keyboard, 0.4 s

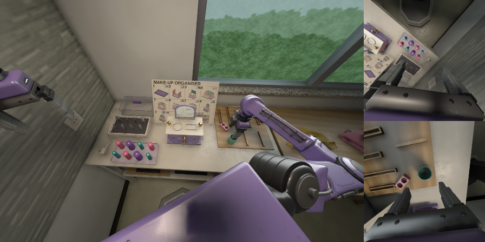R 293 588 355, -1 100 0, -5 0 -100, 72. L -356 259 186, 0 100 0, -90 0 -44, 94. Base. Head -26 54. Camera 728, 0 81 58, 100 0 0

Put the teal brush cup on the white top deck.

R> d12 f26 s4
